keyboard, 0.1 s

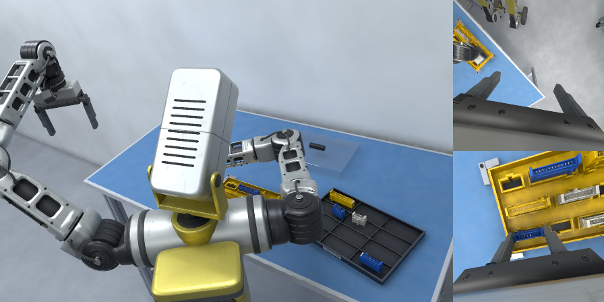R -191 891 985, 16 97 21, 81 0 -59, 58. L -502 487 902, 0 100 0, -100 0 -3, 110. Base. Camera 927, -10 57 81, 99 17 0

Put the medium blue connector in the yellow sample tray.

R> z15
